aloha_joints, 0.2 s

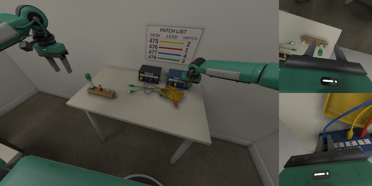R joints 102 28 -118 76 -91 59 -125, 771 -210 54, 34 -5 -94, 10 99 -1, 12. L joints 129 73 -110 102 -75 104 -151, 499 471 266, 1 -1 -100, 1 100 -1, 59. Torso joints 515. Camera 130 17 531, 71 14 -69, 19 -98 0
[2.260, 1.277, -1.927, 1.785, -1.309, 1.820, -2.639, 0.54, 1.777, 0.493, -2.057, 1.319, -1.597, 1.036, -2.175, 0.11, 0.515]

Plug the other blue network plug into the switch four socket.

[2.257, 1.272, -1.928, 1.779, -1.308, 1.818, -2.641, 0.54, 1.769, 0.488, -2.062, 1.302, -1.626, 1.005, -2.169, 0.00, 0.515]
